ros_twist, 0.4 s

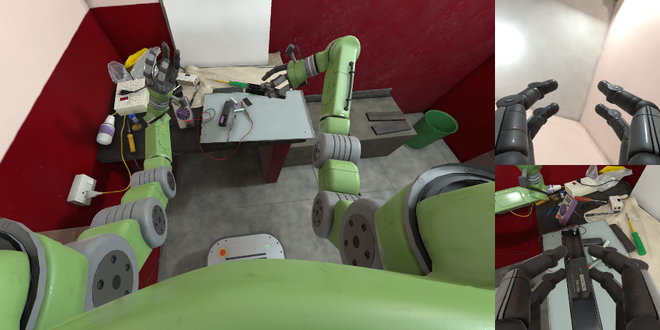R 657 -149 929, 23 80 -55, 95 -32 -6, 27, tips 18 -21 147, 18 22 146, -18 23 147, -18 -23 147. L 631 161 1080, 6 -47 88, 93 -29 -22, 52, tips 18 34 147, 18 -34 147, -18 -34 147, -18 34 147. Camera 98 -8 1389, 46 -6 -89, -12 -99 0

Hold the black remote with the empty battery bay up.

right_twist: {linear: {x: -0.016, y: 0.138, z: 0.164}, angular: {x: 0.22, y: 0.04, z: -0.11}}
right_gripper: {position: 0.027}
right_thumb: {thumb_x: 0.000, thumb_y: 0.000, thumb_z: 0.000}
right_index: {index_x: 0.000, index_y: 0.000, index_z: 0.000}
right_middle: {middle_x: 0.000, middle_y: -0.003, middle_z: -0.003}
right_ring: {ring_x: 0.000, ring_y: 0.003, ring_z: -0.003}
left_twist: {linear: {x: 0.002, y: 0.000, z: 0.000}, angular: {x: 0.00, y: 0.00, z: 0.00}}
left_gripper: {position: 0.052}
left_thumb: {thumb_x: 0.000, thumb_y: 0.000, thumb_z: 0.000}
left_index: {index_x: 0.000, index_y: 0.000, index_z: 0.000}
left_middle: {middle_x: 0.000, middle_y: 0.000, middle_z: 0.000}
left_ring: {ring_x: 0.000, ring_y: 0.000, ring_z: 0.000}
